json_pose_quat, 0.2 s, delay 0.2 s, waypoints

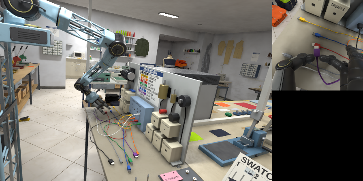R 530 295 58, 62 5 -78, 25 -96 15, 12, tips 0 -20 158, 30 98 175, 0 15 160, -30 95 176. Base. Camera 230 -982 565, 43 87 -24, 90 -41 11
{"arm": {"position": [0.530, 0.295, 0.058], "rotation": [0.027, 0.932, 0.146, 0.330], "gripper": 0.012, "thumb": [0.000, -0.020, 0.158], "index": [0.030, 0.098, 0.175], "middle": [0.000, 0.015, 0.160], "ring": [-0.030, 0.095, 0.176]}, "base": [0.000, 0.000, 0.000]}

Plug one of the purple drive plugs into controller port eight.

{"arm": {"position": [0.538, 0.289, 0.074], "rotation": [0.026, 0.932, 0.148, 0.331], "gripper": 0.000, "thumb": [0.000, -0.001, 0.147], "middle": [0.000, -0.013, 0.141]}}
